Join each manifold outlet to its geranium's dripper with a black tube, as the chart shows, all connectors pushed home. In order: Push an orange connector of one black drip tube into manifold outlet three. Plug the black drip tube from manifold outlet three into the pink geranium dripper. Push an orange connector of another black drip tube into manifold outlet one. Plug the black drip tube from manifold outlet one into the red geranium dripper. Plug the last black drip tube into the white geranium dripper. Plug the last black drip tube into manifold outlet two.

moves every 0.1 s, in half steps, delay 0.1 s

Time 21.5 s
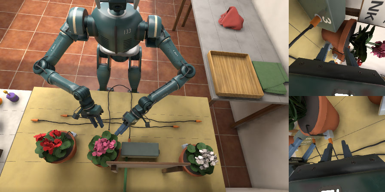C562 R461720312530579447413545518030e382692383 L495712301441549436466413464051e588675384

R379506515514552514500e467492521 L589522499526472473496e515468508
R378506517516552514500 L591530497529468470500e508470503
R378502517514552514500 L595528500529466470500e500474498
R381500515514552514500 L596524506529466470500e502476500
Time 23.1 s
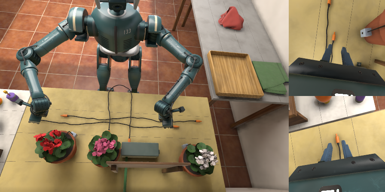C562 R377727321450587500500500600030e371681389 L571722319548588497497498400030e586662383

L516542504
L504524501
hold
hold
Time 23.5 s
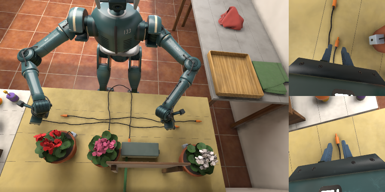C562 R377729321450587500499500600030e371681389 L574729320550586500500500400030e586664382

hold
R494518501500500500493 L504512499500502500495
R490534501500502500491 L508526499500502500491
R486536500 L514534500e500508498
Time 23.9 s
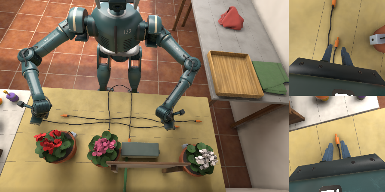C562 R376732321450587500500500600021e371681389 L575731320550587499499500400025e586665382

R488530500 L514534498
R488524502 L512528498
R488520500 L510522499
R492512499 L510518501
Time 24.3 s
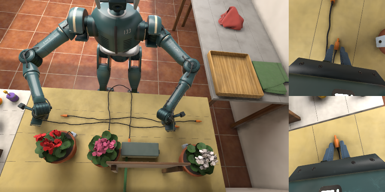C562 R373738321450587500500500600021e370684390 L577738320550587499499500400021e586667382

L510514499
L506508499
hold
R498504500500500500479 L502504500502500500479
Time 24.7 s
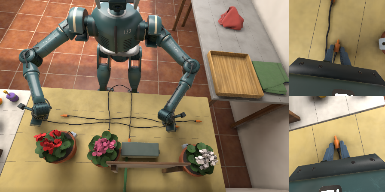C562 R373738321450587500500500600021e370684390 L579740320550587499499500400021e587668383

hold
hold
hold
hold
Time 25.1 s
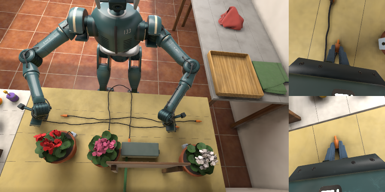C562 R373738321450587499500501600014e370684390 L579740320550587499499500400014e587668383

hold
R504486503 L496486501
R512468502 L488466500500502500500
R527448498494492497500 L479444495500512500500
R539444496487482492500 L471436492500524500500
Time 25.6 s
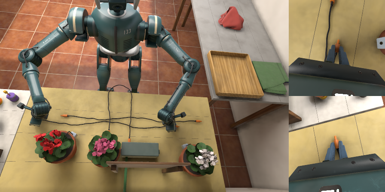C562 R375734321450587499499501600013e369682390 L577735320550587499497500400014e587666383

R548462493480472487500 L466450485500538500500e505472505
R554488492474464484500 L464470483500548500500e505478505
R557502494472460484500 L464486481500552500500e507482507
R559502496472460482500 L462490482500552500500
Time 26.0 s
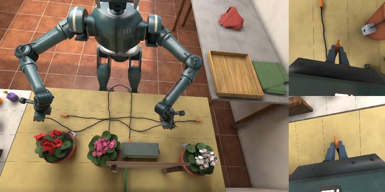C562 R384728320460589478481515597013e365680395 L571726317548587486472500404014e588661384

R563498499472460482500 L458492484500550500500
R568498504472460482500 L456494486500550502500
R572494508472460482500 L453494487500552502500
R573488513472460482500 L453494489500552500500
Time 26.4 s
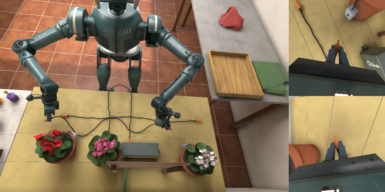C562 R397727321482585451457538582013e358681405 L562724313540586469438500421014e590660385

R574486517472460484500 L449494493500552500500
R576484521472460484500 L446496494500552502500e507492507
R577484525472460482500 L446496496500552502500
R574488523474460482500 L443498500500552500500
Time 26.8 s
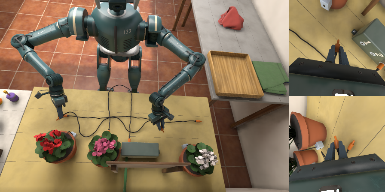C562 R414724324509574433442559557013e354681413 L551723312524586456413500451014e591659387

R559504511480468487500 L443502502500550500500
R541520494485478492500 L446506498500548500500
R521528481493488495500 L455518488502540500500
R505530479 L467530479502528500500
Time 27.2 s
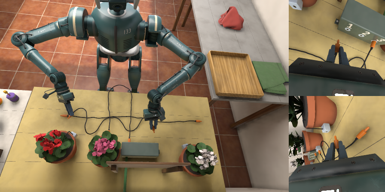C562 R427726326534560427439573531013e353683416 L538724311505586450400500491014e591660386

R500518486 L483532475500514502500
L495530477
R500500498 L500516484e491502493
L501506494
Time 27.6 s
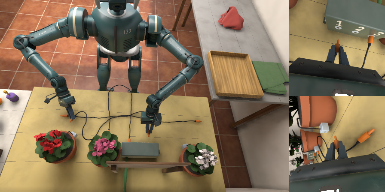C562 R427729324534560427439573531013e354684415 L535729307499587450400499500014e589663384

hold
L502500502500500498500
hold
hold
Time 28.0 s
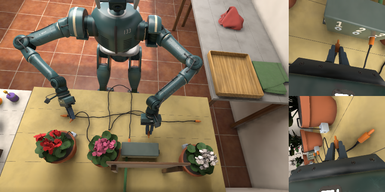C562 R427729324534560427439573531013e354685415 L535730306500587450400500500014e588663384

R500500502498500500500
hold
R500500500
hold
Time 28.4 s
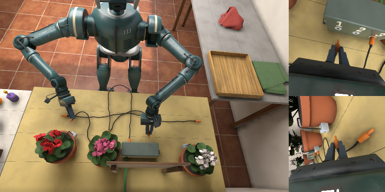C562 R427729324534559427439573530013e354685415 L535730306500587450400500500014e588663384

hold
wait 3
L506500487
L510500473500502500500
L510500471
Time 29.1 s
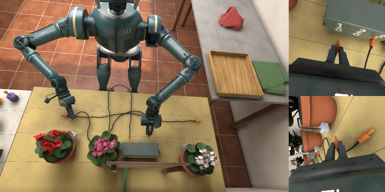C562 R427729324534559427439573530013e354685415 L536730304500587450400500500014e588663383

L507500477
L503500482
L500500486
L500498488
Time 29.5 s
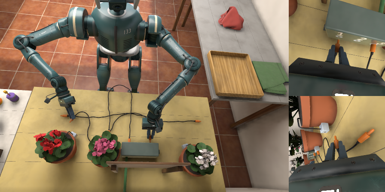C562 R427729324534559427439573530013e354685415 L537730299500587450400500501014e585664382

L500498488
L500500486
L500500488
L501500492
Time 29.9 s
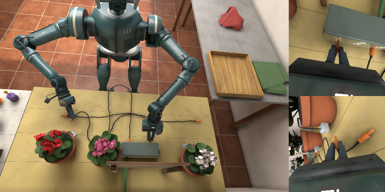C562 R427729324534559427439573530013e354685415 L537730297500587450400500501014e584664381

hold
hold
L501500496500500500500
hold
hold
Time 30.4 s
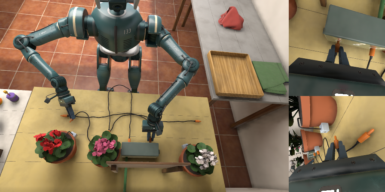C562 R427729324534559427439573530013e354685415 L537730296500587451400500501014e584664380

hold
L499500490
L500500484
L499500482
L499500480
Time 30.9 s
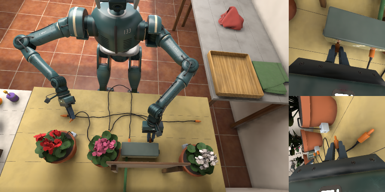C562 R427729324534559427439573530013e354685415 L537730295500587451400500501014e582664380

L499500476
L499500476
L501500480
hold
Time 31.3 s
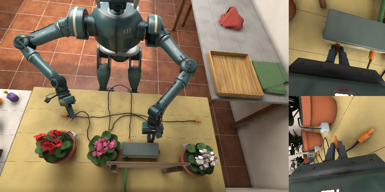C562 R427728324534559427439573530013e354685415 L537730294500588452400501501014e581665379

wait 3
L500500486
L499500492
L500500498
L500500502e504494503
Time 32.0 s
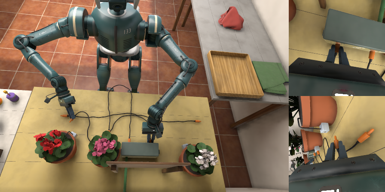C562 R427729324534559427439573530013e354685415 L537730294500587451400501501014e582665379

hold
hold
hold
hold
L499498504500500500517
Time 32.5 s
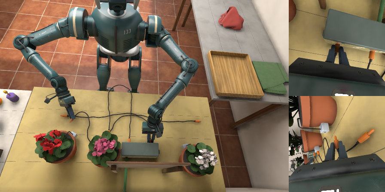C562 R427729324534559427439573530013e354685415 L537730294500587450400500501014e582664379

hold
hold
hold
L501492504
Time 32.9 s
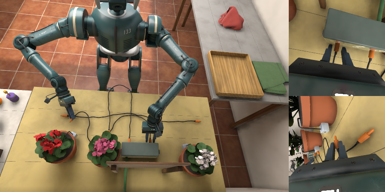C562 R427729324534559427439573530013e354685415 L537730295500587450400500501031e582664380

L500476512
L488460525501500504500
L470448538503498510500
L443454542503496519500
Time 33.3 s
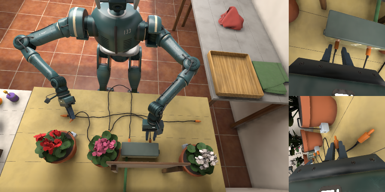C562 R427729324534559427439573530013e354685415 L536725297499587450400499501031e585662381

L407472539506492529500e489490492
L384488532509490536500e473500480
L377490529511490538500e467506477
L377490525510490540503
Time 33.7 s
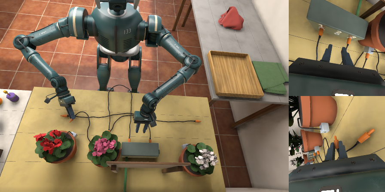C562 R427729324534559427439573530013e354685415 L515718306482587454403476494031e581660379

L376484517508490540500
R505498497 L376480508508490540505
R516498488 L375478498508490542500e445516472
R525496483 L376474488508488542506
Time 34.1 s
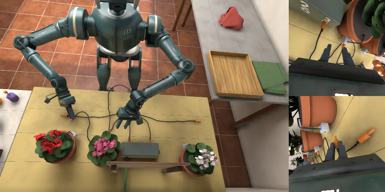C562 R428729323534559427439573530013e355686414 L488714309460581458415450484036e571664373

R527496482 L380472481508488540500
R527498482 L382470475508490540506
R527498482 L387468470506490539500e428526482
R529496482 L398478467505490533500e425518485
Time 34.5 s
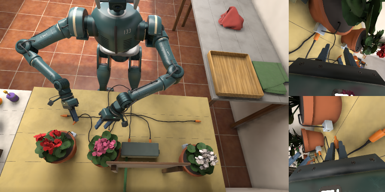C562 R433728320534559427439573530013e358688409 L465709306443571459432431475048e560668369

R529496482 L414494467505494525500
R527498482e518504472 L437512473502496514500
R525496483 L459520478499498506500
R520496489 L478518485498500502503
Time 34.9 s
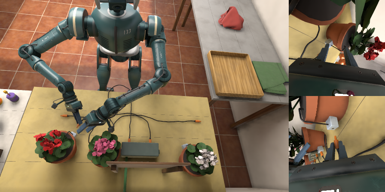C562 R440727315534559427439573530013e363690402 L445708299432561459448421468048e542674366

hold
hold
hold
R500500500
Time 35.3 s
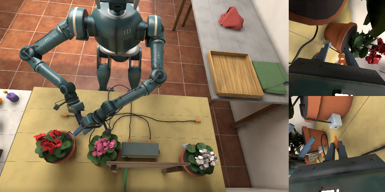C562 R442727314534559427439573530013e364691401 L443709298432560458449420469051e541674367

L500502498
hold
hold
hold
R491506493
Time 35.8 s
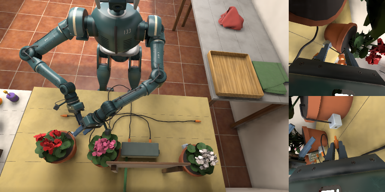C562 R442727314534559427439573530013e364691401 L443709298432560458449420469051e540675367

R482512485
R482510485500498500500
R490504488 L500502500
R494500489 L494512497
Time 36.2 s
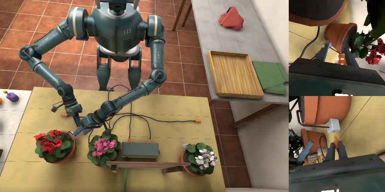C562 R439729312535559427439573529013e363690402 L443710298432560458449420469051e540675367

R495500489 L487524494
R495500489 L481524491
R495500489 L479516489
R494500489 L479508489
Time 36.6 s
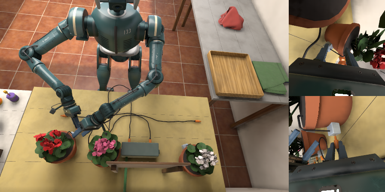C562 R438729309535559427438573529013e364690401 L439714296432560458449420469051e535677367

R494500489 L481506489
L487508492
L491516495
R497500495 L496520497
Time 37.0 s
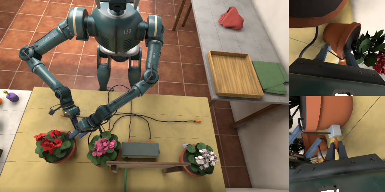C562 R437729308535559427439573529013e364690400 L437716294432560458448420469051e530678368

L498522500
L498524500
hold
hold
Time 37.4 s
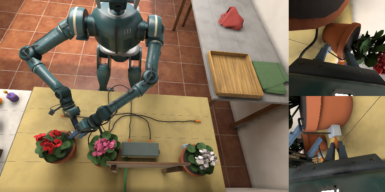C562 R437729308535559427438573529013e364690400 L436716294431558457451418470053e530680368

R495500491 L500524502
R492500487 L501524504
R490500482 L501524506505500493497
R488500482 L503524508
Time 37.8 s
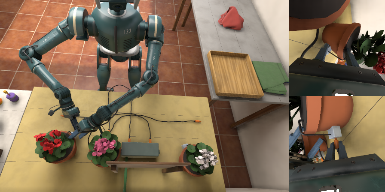C562 R437728307536559428439573529013e364689400 L436716294430557457451418470053e531680368

R487500478
R487500476
R489500480
hold
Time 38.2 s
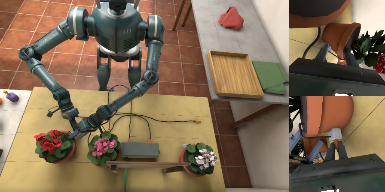C562 R436728306536559428439573530013e364689399 L436716294431558457451418469053e531680368

hold
R494500489
R495500493 L501524504
R498500498
R502500502 L502524502
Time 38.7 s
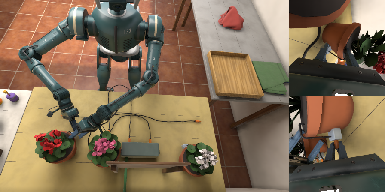C562 R436728306536559428439573530013e364689399 L436716294431558457451418469053e531680368

R501500504
hold
hold
R501500504500500500517
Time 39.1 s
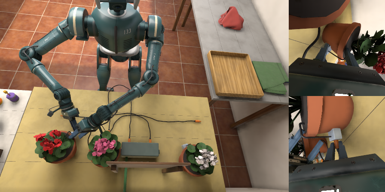C562 R436728306535559427438573529013e364690400 L436716294430558457451418470052e531680368

hold
R500500502
L500526502
R495496505 L502518502
